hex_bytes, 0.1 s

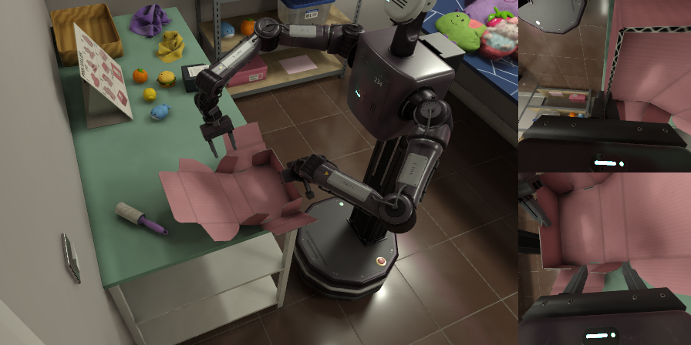R -81 1097 1077, 30 92 -26, -90 18 -40, 64. L 152 1170 1020, -24 81 53, -92 0 -40, 3. Base. Camera 2015, 3 75 66, 100 -4 0

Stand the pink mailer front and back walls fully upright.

7C882D8FF8377C37F86BD8058007FC800800800FFF800800800
